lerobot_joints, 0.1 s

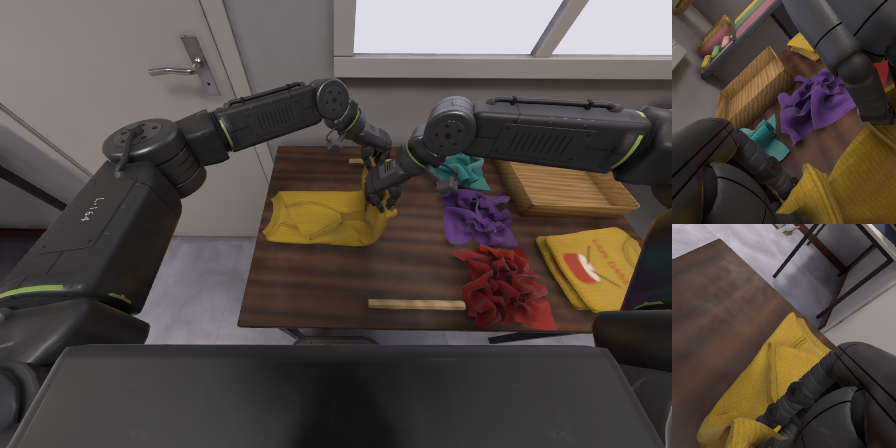R joints 99 50 -103 119 103 -55 -23, 415 -99 914, 0 -14 -99, 4 99 -14, 2, tips 12 26 105, 22 39 105, 4 42 105, -11 39 103, -23 40 91. L joints 83 14 -86 75 107 -52 -35, 536 -99 913, 0 -12 -99, -4 99 -12, 3, tips 12 -26 105, 21 -41 105, 1 -42 107, -11 -39 102, -24 -40 92. Torso joints 654. Base. Head 0 58. Camera 123 -1 1309, 53 0 -85, 0 -100 0
{"right_j1.pos": 99.4, "right_j2.pos": 50.0, "right_j3.pos": -102.9, "right_j4.pos": 119.2, "right_j5.pos": 103.2, "right_j6.pos": -55.1, "right_j7.pos": -23.2, "right_grip.pos": 3, "right_thumb_x.pos": 12.4, "right_thumb_y.pos": 25.5, "right_thumb_z.pos": 105.1, "right_index_x.pos": 21.6, "right_index_y.pos": 38.9, "right_index_z.pos": 104.5, "right_middle_x.pos": 3.7, "right_middle_y.pos": 41.6, "right_middle_z.pos": 105.3, "right_ring_x.pos": -10.5, "right_ring_y.pos": 38.9, "right_ring_z.pos": 102.7, "right_little_x.pos": -23.3, "right_little_y.pos": 39.6, "right_little_z.pos": 91.3, "left_j1.pos": 83.2, "left_j2.pos": 14.4, "left_j3.pos": -86.2, "left_j4.pos": 75.2, "left_j5.pos": 106.8, "left_j6.pos": -52.3, "left_j7.pos": -35.5, "left_grip.pos": 4, "left_thumb_x.pos": 12.3, "left_thumb_y.pos": -26.2, "left_thumb_z.pos": 105.4, "left_index_x.pos": 21.4, "left_index_y.pos": -41.1, "left_index_z.pos": 105.3, "left_middle_x.pos": 1.0, "left_middle_y.pos": -42.3, "left_middle_z.pos": 106.7, "left_ring_x.pos": -10.6, "left_ring_y.pos": -39.0, "left_ring_z.pos": 102.4, "left_little_x.pos": -23.5, "left_little_y.pos": -39.8, "left_little_z.pos": 92.1, "t1.pos": 653.9, "forward.pos": 0.0, "left.pos": 0.0, "turn_left.pos": 0.0, "pan.pos": 0.1, "tilt.pos": 57.9}

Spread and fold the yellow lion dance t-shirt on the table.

{"right_j1.pos": 101.3, "right_j2.pos": 42.3, "right_j3.pos": -102.5, "right_j4.pos": 116.9, "right_j5.pos": 101.9, "right_j6.pos": -57.4, "right_j7.pos": -16.5, "right_grip.pos": 0, "right_thumb_x.pos": 14.5, "right_thumb_y.pos": 48.6, "right_thumb_z.pos": 96.9, "right_index_x.pos": 16.7, "right_index_y.pos": 30.4, "right_index_z.pos": 100.6, "right_middle_x.pos": 4.1, "right_middle_y.pos": 36.3, "right_middle_z.pos": 102.5, "right_ring_x.pos": -10.2, "right_ring_y.pos": 37.7, "right_ring_z.pos": 102.1, "right_little_x.pos": -23.2, "right_little_y.pos": 39.6, "right_little_z.pos": 91.3, "left_j1.pos": 82.7, "left_j2.pos": 20.5, "left_j3.pos": -84.3, "left_j4.pos": 80.2, "left_j5.pos": 107.7, "left_j6.pos": -52.3, "left_j7.pos": -36.5, "left_grip.pos": 0, "left_thumb_x.pos": 14.5, "left_thumb_y.pos": -50.1, "left_thumb_z.pos": 96.7, "left_index_x.pos": 16.0, "left_index_y.pos": -29.9, "left_index_z.pos": 100.0, "left_middle_x.pos": 3.5, "left_middle_y.pos": -34.2, "left_middle_z.pos": 102.4, "left_ring_x.pos": -11.0, "left_ring_y.pos": -37.8, "left_ring_z.pos": 102.3, "left_little_x.pos": -23.4, "left_little_y.pos": -40.5, "left_little_z.pos": 92.1, "t1.pos": 653.9, "forward.pos": 0.0, "left.pos": 0.2, "turn_left.pos": 0.0, "pan.pos": 0.2, "tilt.pos": 57.8}
